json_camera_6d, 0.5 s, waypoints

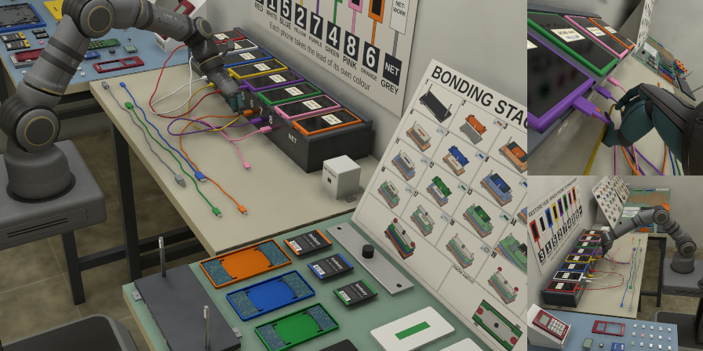R -70 -164 1660, 18 74 64, 47 51 -72, 15, tips 14 20 90, 14 59 91, 5 37 60. Base. Camera 802, 2 -84 -54
{"arm": {"position": [-0.070, -0.164, 1.660], "rotation": [0.862, -0.435, 0.259, 0.472, 0.506, -0.722], "gripper": 0.015, "thumb": [0.014, 0.020, 0.090], "index": [0.014, 0.059, 0.091], "middle": [0.005, 0.037, 0.060]}, "base": [0.000, 0.000, 0.000]}

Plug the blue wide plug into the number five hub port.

{"arm": {"position": [-0.113, -0.141, 1.581], "rotation": [0.976, -0.182, -0.117, 0.008, 0.569, -0.822], "gripper": 0.004, "thumb": [0.015, 0.030, 0.088], "index": [0.015, 0.050, 0.089], "middle": [0.005, 0.037, 0.060]}, "base": [0.000, 0.000, 0.000]}
